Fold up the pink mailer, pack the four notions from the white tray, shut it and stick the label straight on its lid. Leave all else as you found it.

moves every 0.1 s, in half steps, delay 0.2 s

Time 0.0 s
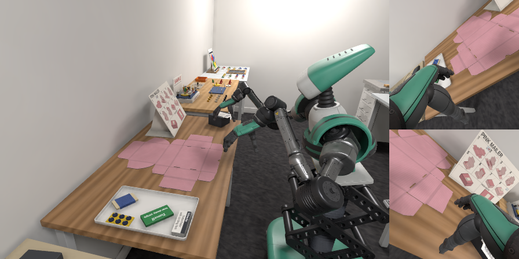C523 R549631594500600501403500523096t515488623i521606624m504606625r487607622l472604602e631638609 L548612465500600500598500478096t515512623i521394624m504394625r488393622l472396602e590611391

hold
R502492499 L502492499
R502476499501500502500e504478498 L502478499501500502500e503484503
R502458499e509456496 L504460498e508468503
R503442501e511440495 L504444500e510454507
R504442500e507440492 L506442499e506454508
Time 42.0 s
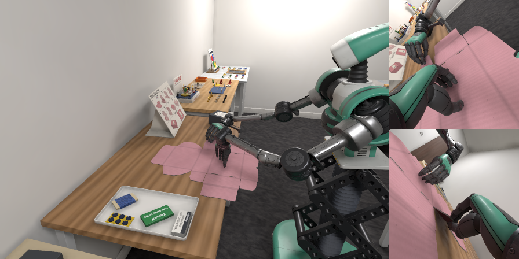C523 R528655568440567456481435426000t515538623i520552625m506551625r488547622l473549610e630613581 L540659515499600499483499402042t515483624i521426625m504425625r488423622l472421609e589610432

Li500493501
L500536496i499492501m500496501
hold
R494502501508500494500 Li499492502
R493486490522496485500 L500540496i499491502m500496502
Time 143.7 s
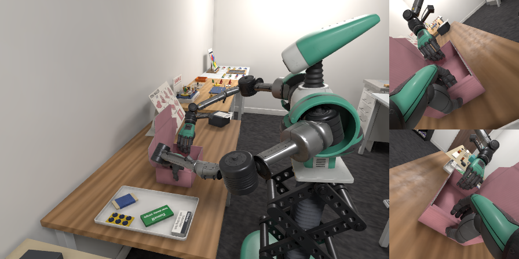C523 R496649525497599484477484404032t515524624i521570626m504570625r488570621l473573609e574576578 L483650474506599515474516405031t515476624i521430625m504430625r488429621l472427609e531591391

hold
hold
R502500504 L498498496
R505500511 L497498488
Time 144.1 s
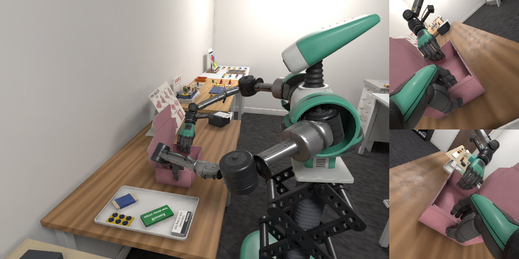C523 R496648525496599484477484404031t515524625i521570626m504570625r488570621l473573609e575576579 L484650474506599515473516405032t515477624i521430625m504430625r488429621l472427609e531591391

R506498517t501507498 L497498484
R506492517t501504499 L497492484
R504464514498500501500t500499500 L497462488501500502500t499500500
R506432508t500494501 L497428495t500505501
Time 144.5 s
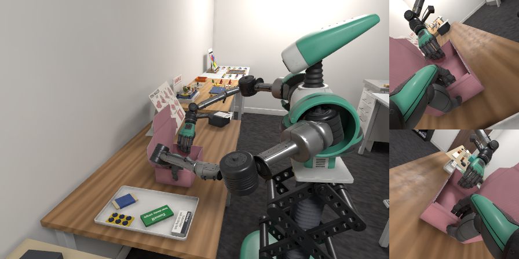C523 R497648527496599484477483404025t515531623i521570626m504570625r488570621l473573609e576576580 L483650472506599515473516405026t515471624i521430625m504430625r488429621l472427609e532591389

R505410506t499493501 L497406499502498504500t500506501
R508412507t500493501i500501500m500502500r500502500l500502500 L497406495t500507501i500498500m500498500r500498500l500498500e500462480
R508430523t500495501i500502500m500503500r500503500l500503500 L493422475503498501500i500497500m500497500e504466476
R511452537497500499500t500497500m500502500l500502500 L489444452502498499500t500503500e509474472
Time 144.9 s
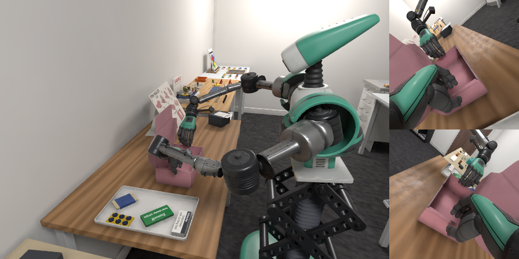C523 R498635529496598483477483404030t515525624i521570626m504570625r488570621l473573609e580569583 L482636471504599516474517405030t515475624i521430625m504430625r488429621l472427609e532585385

R516470543496502500500t500495500i500504500m500504500r500504500l500504500 L484468439499490498500t500504500i500496500m500496500r500496500l501497500
R519478540494504501500t500498500i500502500m500501500r500501500l500501500 L483484437496484500500t500502500i500498500m500498500r500498500l501498500
R523480534491508504500t500495500i500505500m500505500r500505500l500505500 L485500441495474498500t500505500i500495500m500495500r500495500l500495500
R527482529487510506500t500498500i500502500m500502500r500502500l500502500 L487510444493468499500t500502500i500498500m500498500r500498500l500498500
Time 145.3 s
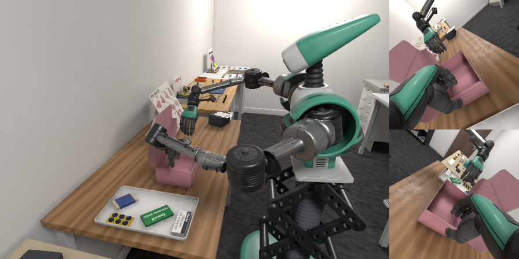C523 R500626535496598482477481405037t515521624i521573626m504573625r488573621l473575609e583567585 L480626463504598517477517404037t515479624i521427625m504427625r488427621l472425609e534581381

R532484525483514506500t500494500i500506500m500506500r500506500l500505500 L489516443493464499500t500506500i500495500m500494500r500494500l500494500
R534486521481516507500t500498500i500501500m500501500r500501500l500501500 L487514444493464499500t500502500i500499500m500499500r500498500l500498500
R534486521481516507500t500494500i500506500m500506500r500506500l500506500 L487516444492464497500t500507500i500494500m500494500r500494500l500494500
R534486520482516509500t500498500i500501500m500501500r500502500l500502500 L487516444490464498500t500502500i500498500m500499500r500499500l500499500
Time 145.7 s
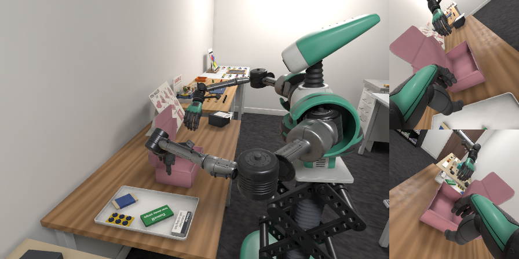C523 R505622541491596474471473408045t515517625i521577626m504577626r488577621l473580609e593568591 L477627451501599513497513401045t515483625i521423625m504423625r488422622l472420609e539580372

R534488520482516509500t500493500i500507500m500507500r500507500l500506500 L487516444491464500500t500507500i500493500m500494500r500494500l500494500e528484467
R534488520480516509500t500498500i500502500m500501500r500502500l500501500 L487514444493464499500t500502500i500498500m500499500r500499500l500499500
R534486521479516508500t500493500i500507500m500507500r500506500l500506500 L487514444493464499500t500507500i500494500m500493500r500493500l500494499
R534484521479516508500t500498500i500502500m500502500r500502500l500502500 L485516445493464499500t500502500i500499500m500498500r500498500l500499500
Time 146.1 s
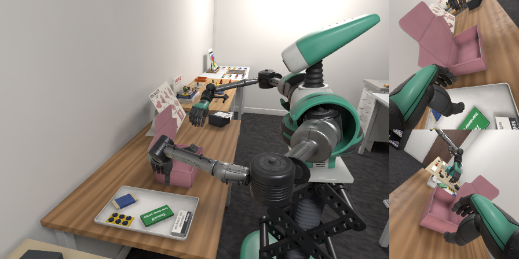C523 R512619545480591463462458418057t515511625i521583626m504583626r488584622l473586609e610570596 L474631438500600507526507404057t515489625i521417625m504417626r488417622l472414609e546577363

R535486519481516507500t500493500i500506500m500507500r500507500l500503499 L485516445491464500500t501507500i500493500m500493500r500493500l501497500
R533488518484516508500l500503499 L487514449493466499500m500495500r500495500l501498500
R521492512489510505500r500504500 L493508466496478500500l500497499
Lt500502500l500497499
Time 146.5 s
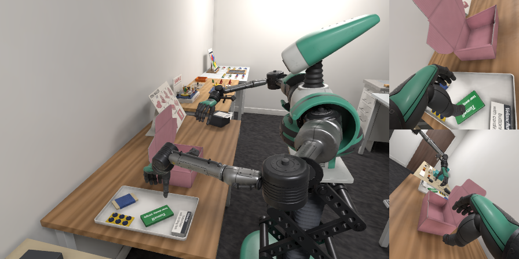C523 R518616549471584454455445429068t515506625i521588626m504588626r488589622l473587610e622571597 L471634427500600501549501413068t515495625i521412625m504412626r487411622l472411609e551576359

L500500500498498501500
hold
L498500501
hold
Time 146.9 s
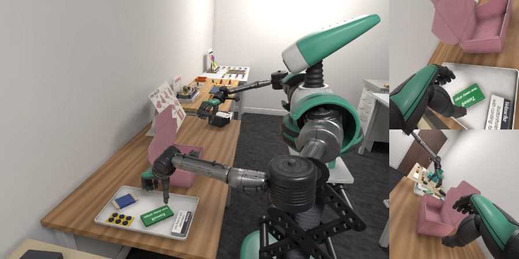C523 R520615550468582452454442432073t515503625i521590626m504591626r488591622l472593608e624571597 L471635423500600500555500417074t515498625i521409625m504409626r487408622l473408608e552576358

hold
L496532502
R500500500 L490566502
L489586501
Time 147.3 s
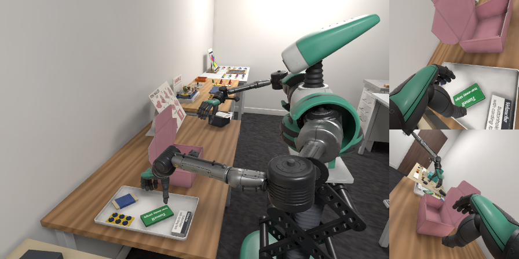C523 R520615550468582452454442432073t515503625i521590626m504591626r488591622l472593608e624571597 L470635424499600500556500417074t515498625i521409625m504409626r487408622l473407608e552576358

L489578501500502500500
L494564501e487516515
L498546501
L500522500
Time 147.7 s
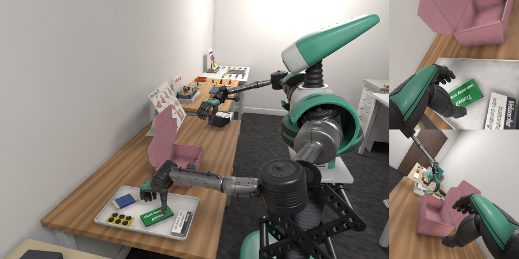C523 R520615550468582452454443432073t515503625i521590626m504591626r488591622l472593608e624571597 L468651424500600500555500416074t515498625i521409625m504409626r487408622l473407608e548581362

hold
L500500500
hold
hold
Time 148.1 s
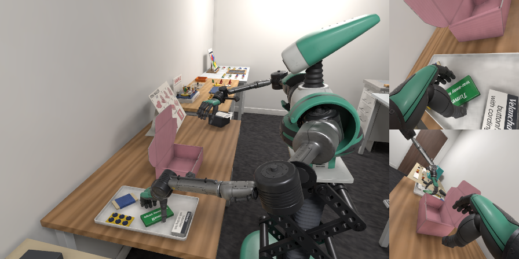C523 R520615550468582452454443432073t515503625i521590626m504591626r488591622l472593608e624571597 L468656424500600500555500416074t515498625i521409625m504409626r487408622l473407608e548582363

L500500500
L500504500
L500508500
L500510500
L500510500
L500510500
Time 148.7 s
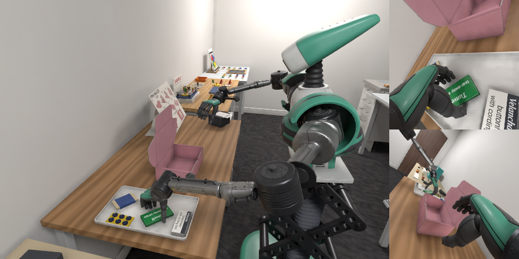C523 R520615550468582452454443432073t515503625i521590626m504591626r488591622l472593608e624571597 L468657424500600500555500416074t515498625i521409625m504409626r487408622l473407608e548582363

L500508500
L500498500
L502498499
Lm501499500
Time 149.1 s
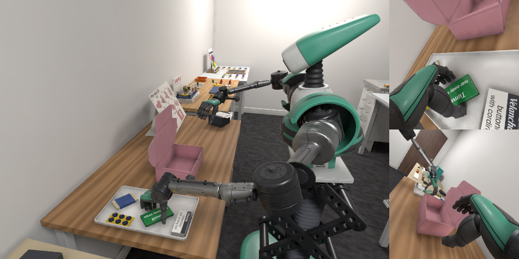C523 R520615550468582452454442432073t515503625i521590626m504591626r488591622l472593608e624571597 L468658424499600500555500416074t515498625i521409625m504409625r487408622l473407608e548583363

hold
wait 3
Lt500499500i500503500m499503500r500503500l500502501
Lt500493500i500509500m499508500r500508500l500508501
Lt500489500i500513500m500512500r500512500l500512501
